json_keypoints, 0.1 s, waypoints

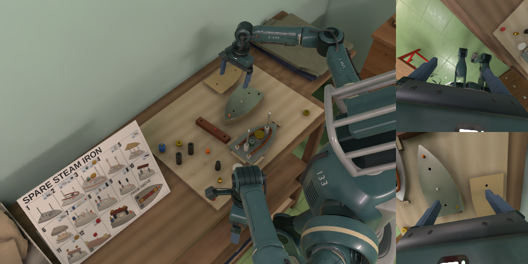R 484 -475 105, 7 18 -98, 92 -39 -1, 104. L 300 187 266, 0 0 -100, 0 -100 0, 110. Base. Camera 245 739 1361, 18 -58 -79, -95 -31 0
{"right": {"points": [475.4, -497.2, 222.7, 426.4, -450.8, 105.6, 540.8, -499.6, 104.5]}, "left": {"points": [299.3, 186.5, 385.6, 299.6, 121.5, 265.6, 299.4, 251.5, 265.6]}, "base": [0.0, 0.0, 0.000]}

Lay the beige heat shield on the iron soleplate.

{"right": {"points": [521.8, -527.1, 201.8, 468.9, -486.6, 82.7, 585.1, -544.6, 82.2]}, "left": {"points": [299.4, 186.5, 385.5, 299.6, 121.5, 265.5, 299.4, 251.5, 265.6]}, "base": [0.5, 0.2, 0.001]}
